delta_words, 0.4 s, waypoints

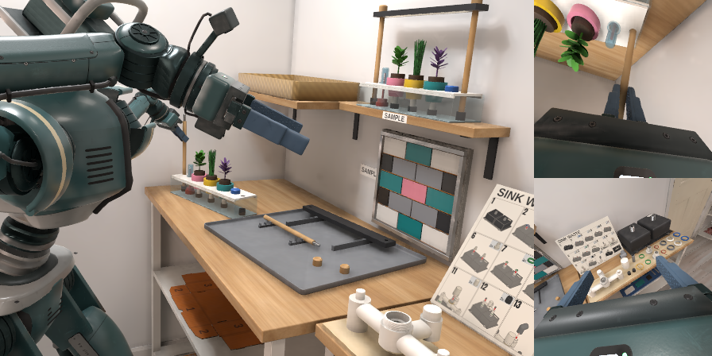R 38 93 616, 91 40 0, 0 0 -100, 110. L -291 311 1835, 55 70 46, -64 0 77, 13. Base. Camera 517, 1 24 97, 100 -5 0

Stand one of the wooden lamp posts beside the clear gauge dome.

R right 0 L left 1 down 8 tipleft 1 close 13 B500500500
